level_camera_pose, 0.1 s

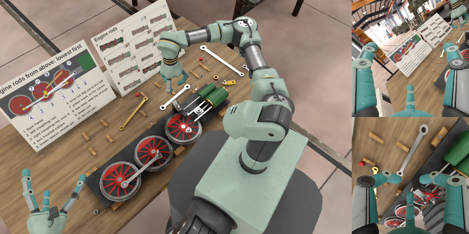R -19 945 766, 4 100 -4, 72 -6 -69, 42, tips 0 -29 132, 25 15 132, -25 14 133. L -349 753 265, -14 7 99, 99 1 14, 142, tips 0 82 147, 71 -41 147, -71 -41 147. Base. Camera 1071, 0 84 54, 100 0 0
R495736442504600496572494431042t500500500i500500500m500500500 L413688316486507599599501514142t500500500i500500500m500500500 B500500500

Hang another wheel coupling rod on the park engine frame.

R497750447504600497572495431042m501500499 L413688316486507599599502514142
